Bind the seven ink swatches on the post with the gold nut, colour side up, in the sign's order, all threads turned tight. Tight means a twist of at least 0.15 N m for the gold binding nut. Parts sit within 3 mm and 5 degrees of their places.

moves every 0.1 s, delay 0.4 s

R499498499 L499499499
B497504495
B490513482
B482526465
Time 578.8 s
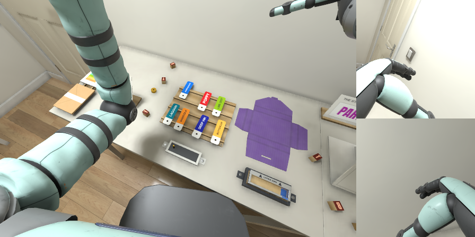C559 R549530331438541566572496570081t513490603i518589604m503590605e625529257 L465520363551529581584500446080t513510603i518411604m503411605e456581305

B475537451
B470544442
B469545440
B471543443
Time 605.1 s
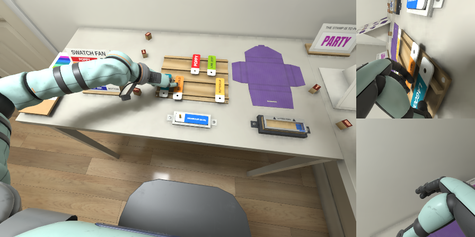C564 R547526321437542566571497570081t513490603i518589604m503590605e625527252 L483610342511584554401504514022t513485591i513436591m505463562e391563290

Li501505500
Li501505500
Lt500502500i500501500
Li500502499m500500499
Lm500500498
Lt500499500i500502500m500500497
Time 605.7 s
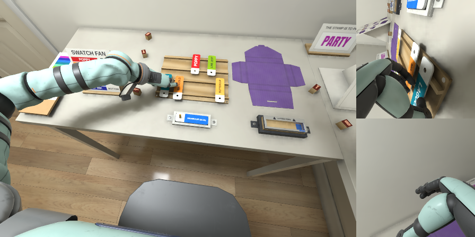C564 R547526321437542566571497570081t513490603i518589604m503590605e625527252 L483610342511584554401504514015t514480590i514441592m505463562e391563290

hold
L500497499
L501487498500501500500i500502499m500500499
L502478495500505500500t500498499i500503499
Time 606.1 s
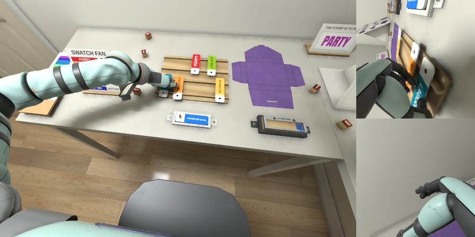C564 R547526321437542566571497570081t513490603i518589604m503590605e625527252 L483610342511584554401504514016t514482590i514442591m505463560e391563290

L507479487500515500500
L512486478500525500500
L514493475500530500500
L515498474500532500500
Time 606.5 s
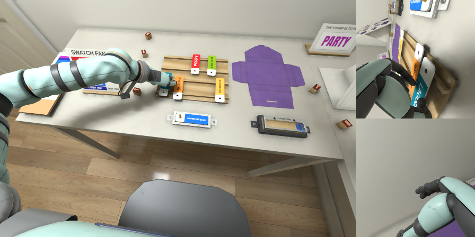C564 R547526321437542566571497570081t513490603i518589604m503590605e625527252 L484605340514584553402504521016t514481591i514442592m505463558e391560291

L516499473500533500500
L517499473500532500500
L517499474500532500500
L516500475499533500500
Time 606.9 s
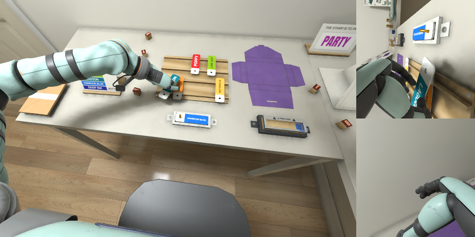C564 R547526321437542566571497570081t513490603i518589604m503590605e625527252 L490602331533583544417503556015t514481591i514442592m505463558e393559293

L517500474499533500500
L517499474500532500500
L516499476500530500500
L514499478500528500500
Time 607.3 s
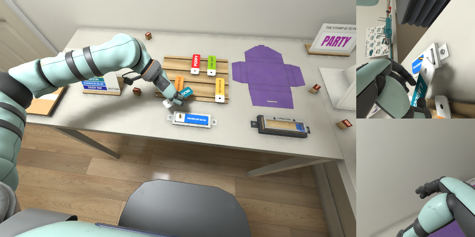C564 R547526321437542566571497570081t513490603i518589604m503590605e625527252 L498603319550583523455503589015t514481591i514442592m505463558e403564299

L511499482500522500500
L508499488500514500500
L503499494500507500500
L500499497
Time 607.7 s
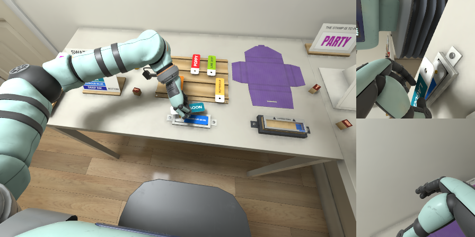C564 R547526321437542566571497570081t513490603i518589604m503590605e625527252 L506603307555583495504503600015t514481591i514442592m505463558e417565305

hold
hold
L499505499500499501500
L499513499499499502500
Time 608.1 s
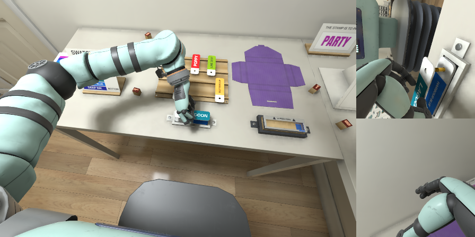C564 R547526321437542566571497570081t513490603i518589604m503590605e625527252 L508603304555583489514503599015t514481591i514442592m505463558e422565306

L499515500e503506499
L499514499e502505499
L499508499t500499500i500502500
Lt500499500
hold
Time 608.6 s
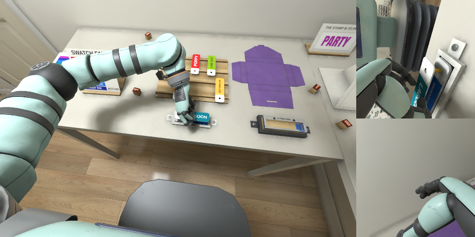C564 R547526321437542566571497570081t513490603i518589604m503590605e625527252 L508608304553584489513505599014t514480590i514444591m505463558e423567306

Lt501499501i500501500
Li500501500
L499499499
Lt501499500i500502500
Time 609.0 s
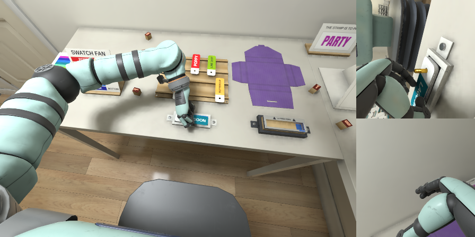C564 R547526321437542566571497570081t513490603i518589604m503590605e625527252 L508610304553584489513505599011t513478589i515445591m505463558e423567306

hold
Lt501499500
Li500501500
Li500501500
Lt501499501
Li500501500
hold
Lt501502501i500498501m500500501
Lt500506502i499493501m500500502
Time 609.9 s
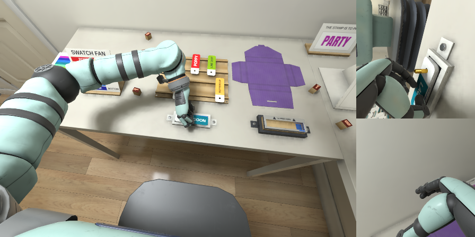C564 R547526321437542566571497570081t513490603i518589604m503590605e625527252 L508610304553584489513505599006t514475590i515448591m505463558e423567306

Lt500510502i499489501m500500504
Lt500510502i499489500
L500499500t500509501
Lt500504499
Lt500500499i499500500
hold
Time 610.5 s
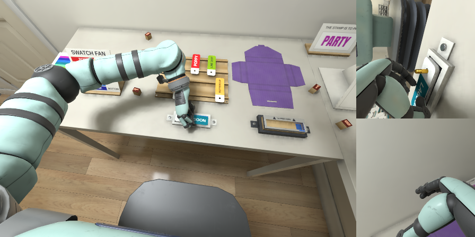C564 R547526321437542566571497570081t513490603i518589604m503590605e625527252 L508610304553584489513505599021t514484591i514437592m505463562e423567306

hold
L499497499
L499486500
L500473502500498500500
L505474514500488500500
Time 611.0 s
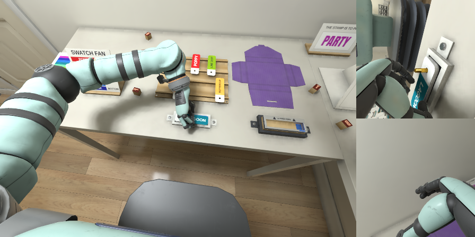C564 R547526321437542566571497570081t513490603i518589604m503590605e625527252 L508610304553584489513505599022t513485590i513436592m505463562e423567306

L510482529500476499500
L514491539500469499500
L516498544501466499500e499501499
L516500545501465498500
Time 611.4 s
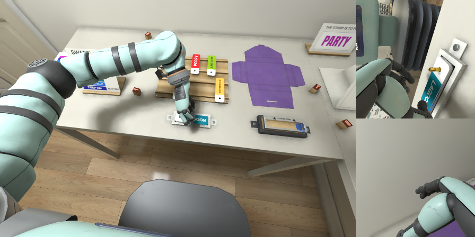C564 R547526321437542566571497570081t513490603i518589604m503590605e625527252 L509601309554584496500504600022t513485590i513436592m505463562e422563307

L517500546502464498500
L517500545502464499500
L517500545502464499500e511491505
L518500546502464499500
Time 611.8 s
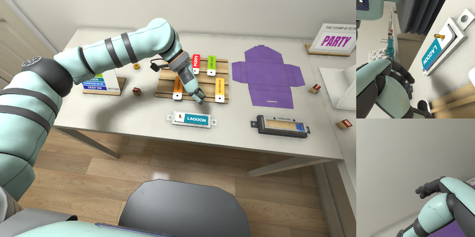C564 R547526321437542566571497570081t513490603i518589604m503590605e625527252 L515600327551583520457505590022t513485590i513436592m505463562e421563306

L518501546502464500500
L517504542502467500500
L515509537502471499500
L510516524502481499500
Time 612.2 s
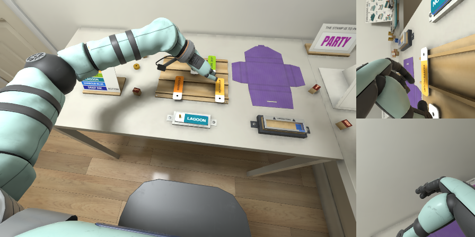C564 R547526321437542566571497570081t513490603i518589604m503590605e625527252 L523601349534583545417504555022t513485590i513436592m505463562e426559309

L504521510502491500500
L500515502
L499505499501499500500
hold
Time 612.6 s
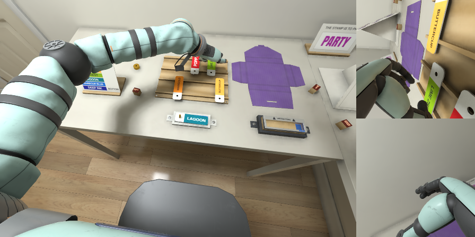C564 R547526321437542566571497570081t513490603i518589604m503590605e625527252 L528606365513582556402504517022t513485590i513436592m505463562e437557310

hold
L500499498t500498500i500502500
L500499498t501496500i501505500
hold
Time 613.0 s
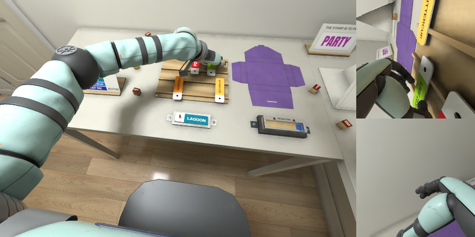C564 R547526321437542566571497570081t513490603i518589604m503590605e625527252 L528610366511581557401503514022t513485590i513436592m505463562e439559310

Lt501496500i501505500
Lt500497500i500505500
Li500505500
Lt499501499i500502499
